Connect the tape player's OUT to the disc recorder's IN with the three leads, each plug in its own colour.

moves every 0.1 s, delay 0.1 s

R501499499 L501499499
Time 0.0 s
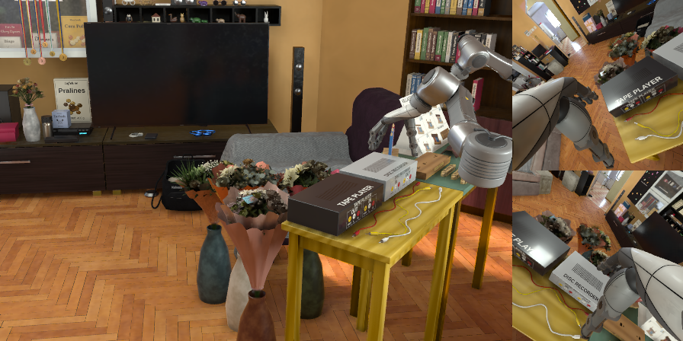C520 R662615737500600500415500553104t509490633i525612635m507613635r489613631e760592757 L604621640500600500585500447104t509510633i525388635m506387635r489387631e629596540

B504503498
B514510493
B525518487
B532522484
B532522484
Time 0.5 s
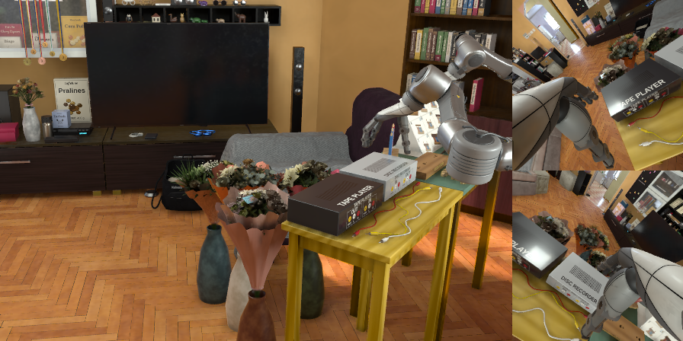C520 R658615740500600500417500555104t509490633i525612635m507613635r489613631e756592757 L597620644500600500583500445104t509510633i525388635m506387635r489387631e621596543

B526518488
B513509494
hold
hold
hold
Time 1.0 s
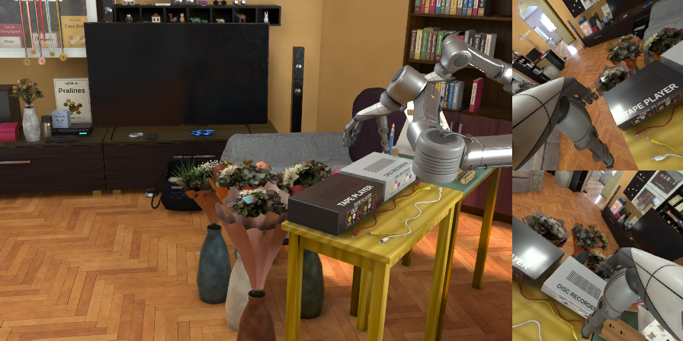C520 R650615742500600500418500558104t509490633i525612635m507613635r489613631e749591757 L587621648500600500582500442104t509510633i525388635m506387635r489387631e607596547

hold
hold
hold
hold
hold
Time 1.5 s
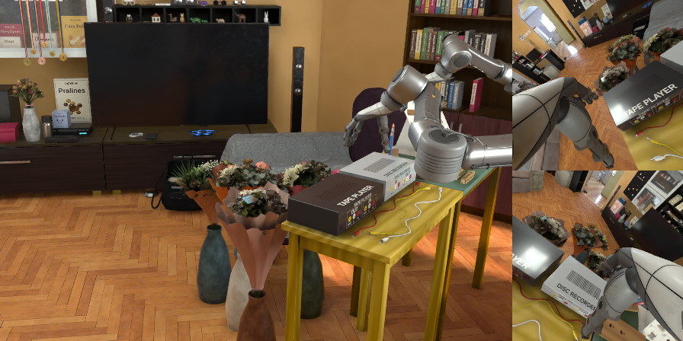C520 R650615742500600500418500558104t509490633i525612635m507613635r489613631e749592757 L586621649500600500582500442104t509510633i525388635m506387635r489387631e607596547

hold
hold
Ri499500500m500496500
Ri497500500m499475496r499483501
Ri494500500m499446477r499454491
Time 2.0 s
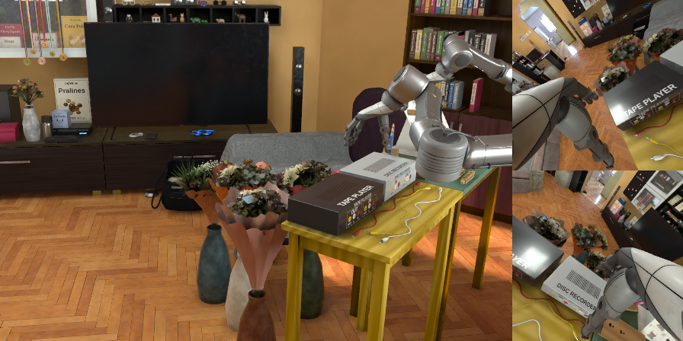C520 R650615742500600500418500558104t509490633i524612635m507610635r489613631e749592757 L587621649500600500582500442104t509510633i525388635m506387635r489387631e607596547

Ri493500499m500443458r500434460
Rm501463454r501449443
Rm501486471r502477451
Rm501496488r501497476
Rm500499493
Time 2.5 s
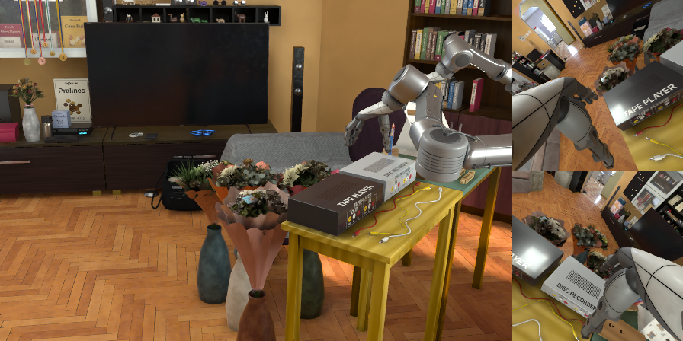C520 R650615742500600500418500558074t509490633i517612634m506548586r489543575e749592757 L587621648500600500582500442104t509510633i525388635m506387635r489387631e607596547

hold
Rr500500499
R501500497499500500500
R500503492496500500500
R499506485492499501500e498504500
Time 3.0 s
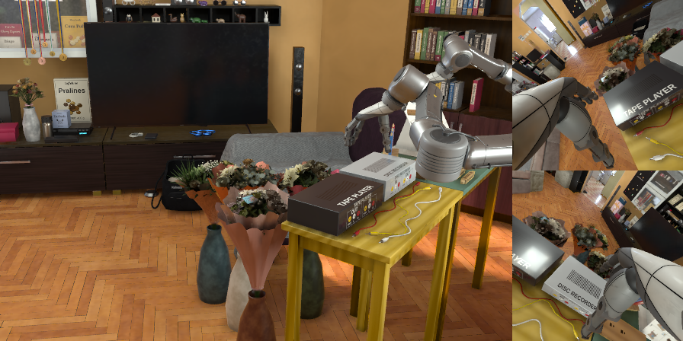C520 R650616741500600497418502558074t509490633i517612634m506547580r489543571e748592757 L587621648500600500582500442104t509510633i525388635m506387635r489387631e607596547

R499508478488499501500e499503500
R499509471484500500500e497503500
R499510464479500500500e496507499
R498509459475501500500e496510499
R499506455471502499500e497509499
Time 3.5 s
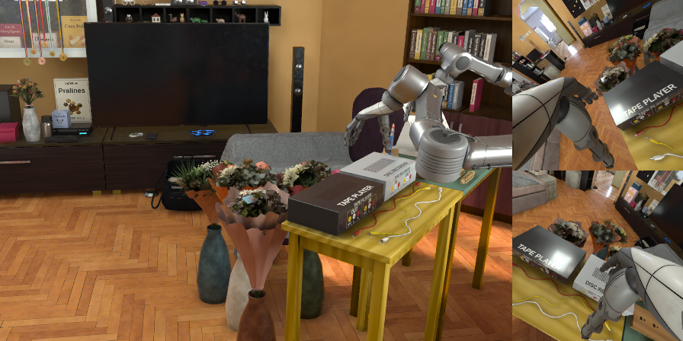C520 R649620726500595470418517555074t509490633i517612634m506547580r489543571e748594757 L587621648500600500582500442104t509510633i525388635m506387635r489387631e607596547

R500502452467504497500e497510499
R500498450463507495500e497511499
R498492451459509493500e495513498
R496484456456511490500e495513498
R492478462454514487500e496514498
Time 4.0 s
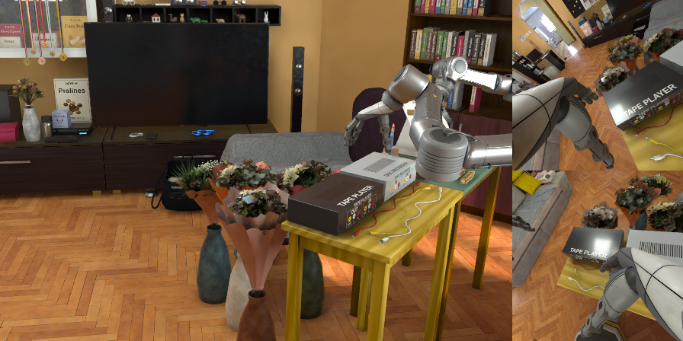C520 R647618698499558418427556540074t509490633i517612634m506547580r489543571e747598756 L587621648500600500582500442104t509510633i525388635m506387635r489387631e607596547

R487474469451518482500e494517497
R479472478448520477500e492518496
R469475488445522472500e488522494
R459478498444523467500e485524492
R450482508443522464500e479524489
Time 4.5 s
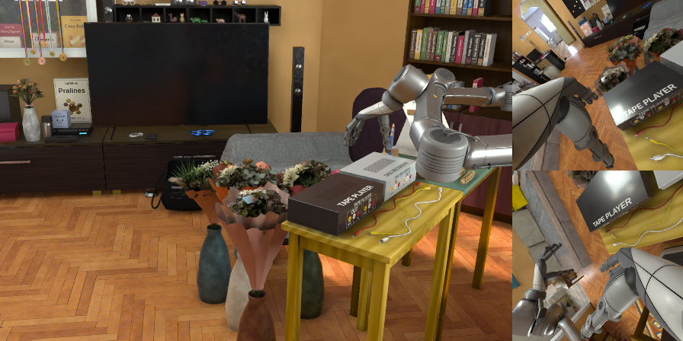C520 R634601685470475408466593486074t509490633i517612634m506547580r489543571e743606755 L587621648500600500582500442104t509510633i525388635m506387635r489387631e607596547

R440484518444523465500e474521487
R429485526447525468500e470515485
R423488531450527470500e464510482
R424499533454528470500e462505480
R431515529457527468500e462504478
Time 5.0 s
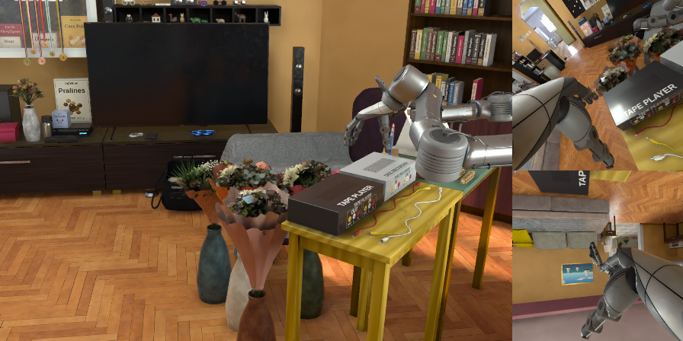C520 R596593701417449478491552415074t509490633i517612634m506547580r489543571e729613748 L587621648500600500582500442104t509510633i525388635m506387635r489387631e607596547

R441531522460524466500e463502477
R452544512463521465500
R464552501466519464500
R475556490469517464500e469497475
R486556481473514465500e472498475
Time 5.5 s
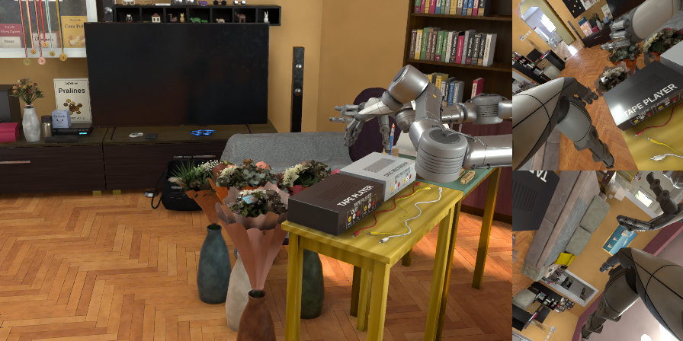C520 R568616711406513530470499405074t509490633i517612634m506547580r489543571e710613737 L586621648500600500582500442104t509510633i525388635m506387635r489387631e607596547

R497555474477511466500e474495477
R505548472482509469500e476494479
R510539474488507472500
R513530478493505477500
R513521484497503482500
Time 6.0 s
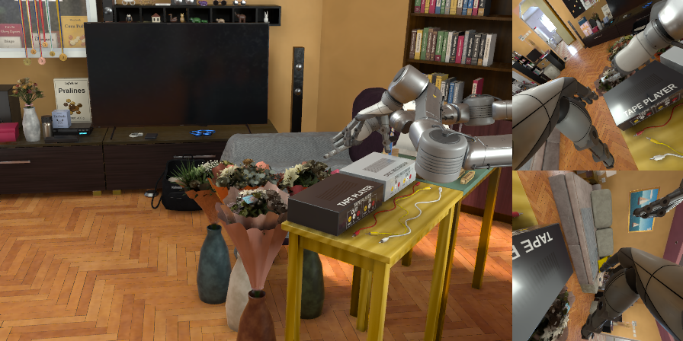C520 R568645698435570531450491414074t509490633i517612634m506547580r489543571e699611726 L586621648500600500582500442104t509510633i525388635m506387635r489387631e607596547

R512516489499501485500
R510509492500500490500
R508505495500500494500
R505501498500500497500
hold
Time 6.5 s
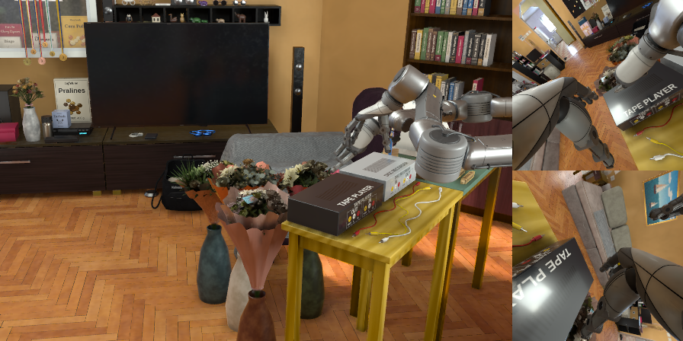C520 R573653693451582531447500415074t509490633i517612634m506547580r489543571e695607723 L586621648500600500582500442104t509510633i525388635m506387635r489387631e607596547

hold
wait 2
R502498500
R503497500
hold
hold
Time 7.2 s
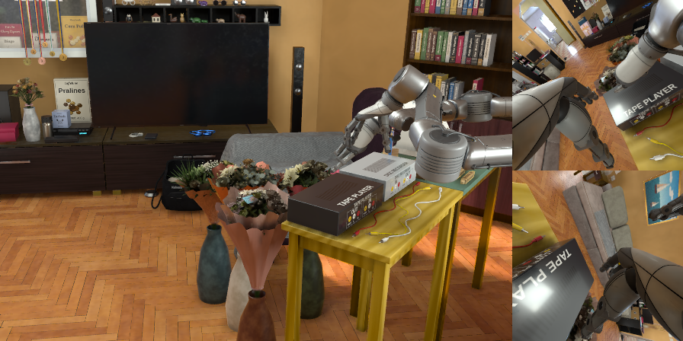C520 R574652693451582531447500415074t509490633i517612634m506547580r489543571e695607723 L586621648500600500582500442104t509510633i525388635m506387635r489387631e607596547

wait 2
Li498500500m499513500r500505501
Li495500500m498542489r499529498
Li493500500m499560463r499563474
Li494500500m501549448r501562447
Li496500500m502524457r505536447
Lm501506479r503510468
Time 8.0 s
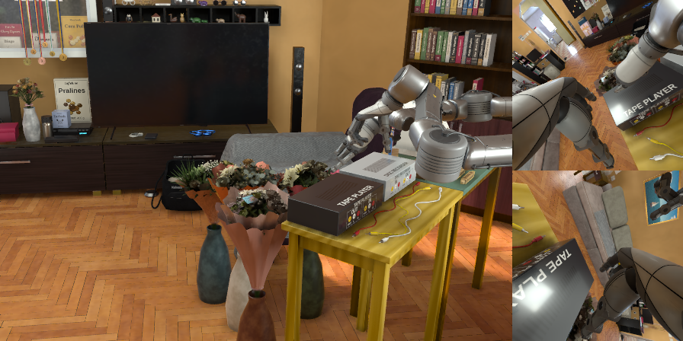C520 R574652693451582531447500415074t509490633i517612634m506547580r489543571e695607723 L586621648500600500582500442076t509510633i518388635m505447602r487448607e607596547

Lr499501488
R502499500 Lr500500494
Lm500500499
R502500500t501505501i500492502 L502502501499501501500t501495501i500503501
R502503500t501508501i499488502 L502509502498502502500t501492501i500506501
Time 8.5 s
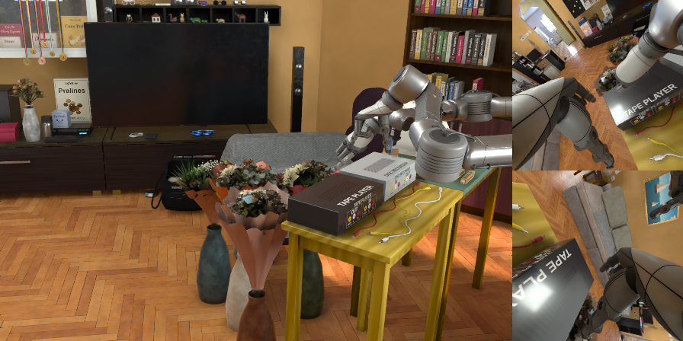C520 R574652693451582531447500415074t509490633i517612634m506547580r489543571e695607723 L586621648500600500582500442072t509510633i516390635m506453580r490456571e607596547

R502507500t502511500i500486501 L502518504497504504500t502490500i500509500
R502508500t502510500i500488500 L502526505496506506500t502490500i500510500
R502508500t502510500i500490500 L502532506494507507500t502490500i500509499
R502508500t502510500i500490500 L502535507493508508500t502490500i500510500
R502510500t502511500i500490500 L503537507493508508500t502489500i500510500
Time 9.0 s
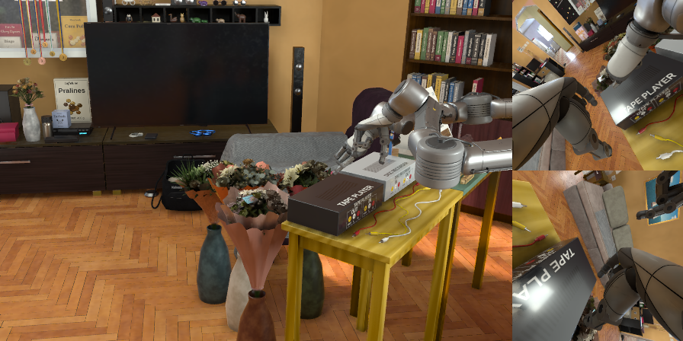C520 R574656693451582531447500415051t511504634i517594636m506547580r489543571e695609722 L586632650492599493576502435052t511496634i517402636m506453580r490456571e607602549

R502512500t502511500i500489500 L503538507494508508500t502489500i500511500
R502513499t502511500i500489500 L502538507494508508500t502489500i500511500
R502513499t502509500i500489500 L502537507494509508500t502491500i500511500e502518509
R502513500t501508500i500489500 L502536506494508508500t501492500i499511500e502516509
R502511500t501507500 L503535507494508508500t501493500i500505500
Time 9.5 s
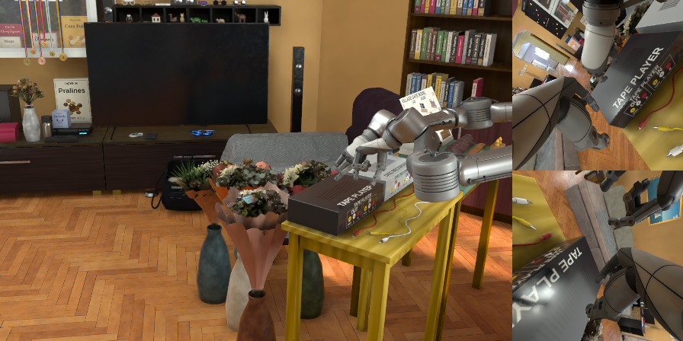C520 R574663693451582531447500415026t514520634i517578636m507547580r489543571e695613721 L586653653476596484565504424028t514480634i517419636m507453580r490456571e608612553

R502510500t501508500i499494499 L502534507494508507500t501493500i500505500
R502509500t502509500i500495499 L502533507494507507500t499500500i501505499
R502509500t500504499i501492498 L502533506495507507500t501490497i502517496m500500498r500500498
R502508500t500499500i500501500 L502532506495507507500t500500501i500502500m500499500r499500500
R502507499t500500501i500500501 L502531505495507507500t500499500i499499500m500500501
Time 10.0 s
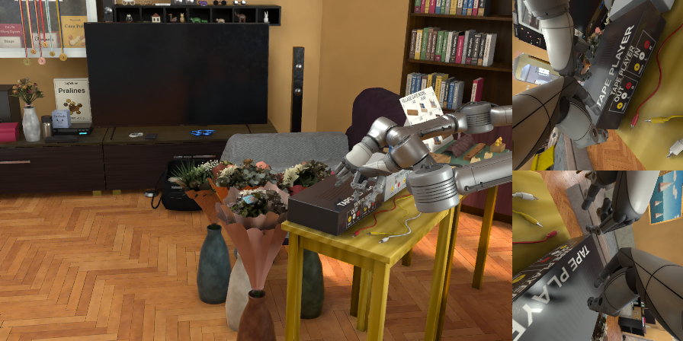C520 R574669693451582531447500415009t515531634i517567635m507547580r489543571e695617720 L586671657460589478553503415015t515473634i517430634m507453579r490456571e609622558

R502505500t500502501 L502529506495506506500t501488498i501508498m500500499r500500499e504513510
R502504500t501504500 L502525505496505505500t500499500i499497501m500500501r500500501e503510510
R502504500t501513496i501488496m500500499r500500499 L502519504497504504500t500494499i500504499m500500499r501500500
R502504500t500502500i499500500m500499500r500501500 L502513502498503503500t499507502i499491502m500500501r500500501
L501505501i499495501
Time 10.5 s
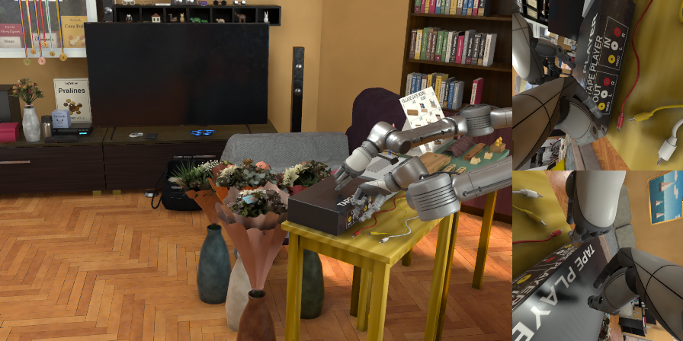C520 R574673693451582531447500415005t516535634i517565635m507547580r489543571e695619719 L586686659449582475544500410007t516466633i517433635m507453580r489456571e611628562

R502499500499500500500i499507502m500500501r500500501 Lm500500501
hold
R502498500500500500500i500501500 L502499500
hold
hold
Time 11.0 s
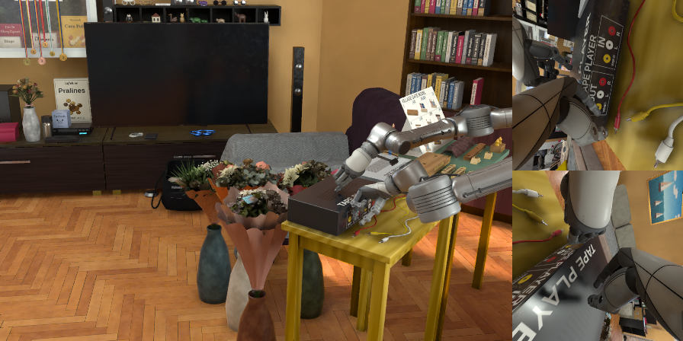C520 R574673693452582530447500415007t516534634i517567636m507547581r489543572e695619719 L586687660448582475543500410014t515471635i516428636m507453580r489456571e612629563

L502498500
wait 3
L501506500
L501514500
L502518500
L502517500
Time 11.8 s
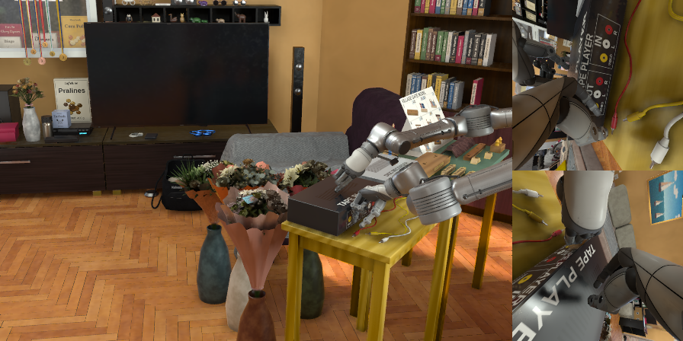C520 R574673693452582530447500415007t516534634i517567636m507547581r489543572e695619719 L586690659448582475543500410014t515471635i516428636m507453580r489456571e613631563

L501514499
L501509500
L501504500
hold
R502499500
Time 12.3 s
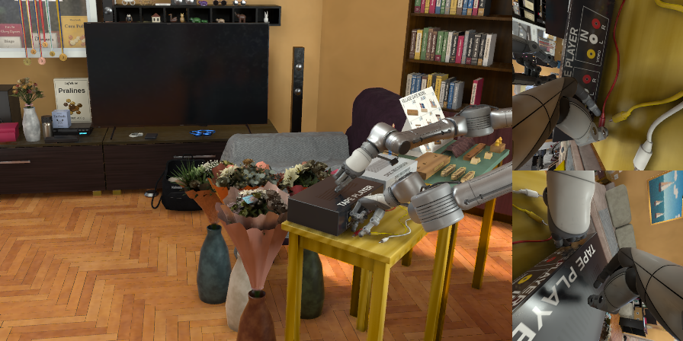C520 R574673693452582530447500415007t516534634i517567636m507547581r489543572e695619719 L586697659448582475543500410014t515471635i516428636m507453580r489456571e614635563

Lt501497500i500502500
Lt501494500i500505500
Lt501494500i500506500
Lt501494500i500506500
Lt501495500i501506500
Lt501495500i501506500
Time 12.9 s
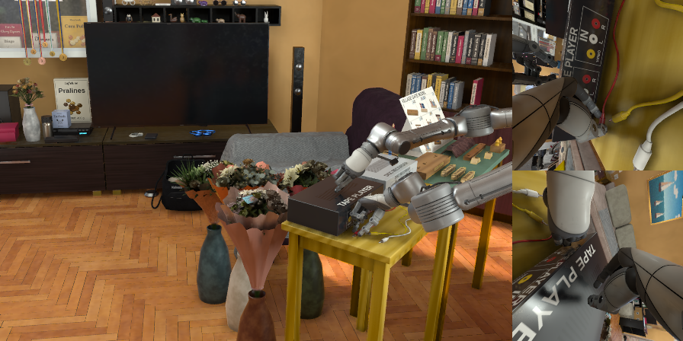C520 R574673693452582530447500415007t516534634i517567636m507547581r489543572e695619719 L586697659448582475543500410004t516464635i517435636m507453580r489456571e614635563

Lt500499499i500503499
Lt501495498i501506498m500500498r500500499
Lt501491497i502509497m500500496r500500497
Lt501490497i501507497
Lt501491497i501507497m500500497r500500497
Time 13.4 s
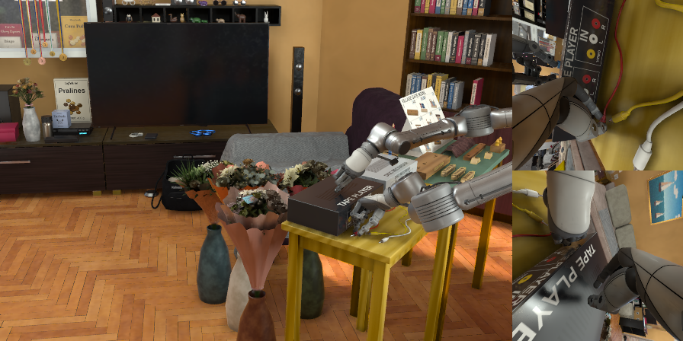C520 R574673693452582530447500415007t516534634i517567636m507547581r489543572e695619719 L586697659448582475543500410000t517462634i518438635m507453578r489456569e614635563

Lt501491497i501508497m500500497r500500497
Lt501491498m500500497r500500497
Lt501491498m500500497r500500497
Lt501491498m500500497r500499497
hold
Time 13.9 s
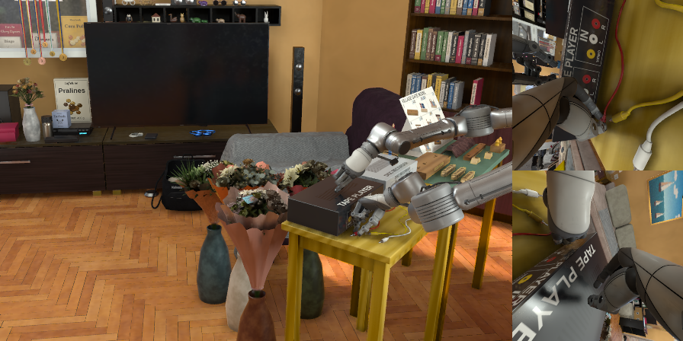C520 R574673693452582530447500415007t516534634i517567636m507547581r489543572e695619719 L586697659448582475543500410000t517461634i517439635m507453573r489456565e614635563

Lt501491497m500500497r500499497
hold
Lt501491497m500500497r500499498
hold
Lt501491497m500499498r500498499
L502498500t501492497i501507498
L502489499
L503479498501498501500t501493498i501506498e496490500
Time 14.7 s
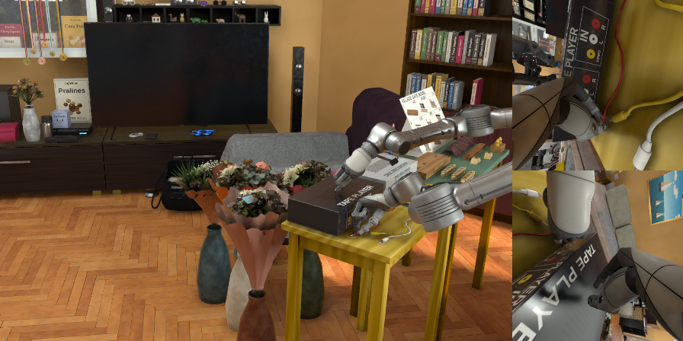C520 R574673693452582530447500415007t516534634i517567636m507547581r489543572e695619719 L586697659448582475543500410000t517461634i517438635m507452568r489453560e614635563

L503471495503493502500t500497499r500501501e496490501
L503468492504488504500t499498500i500503499e498495501
L502471490505485505500t499505502i499496502m500502512r500503511e500501503
L500475490506484505500t500501502i500499502e501503505
L495477491506483505500t500499501i500500501e501503507
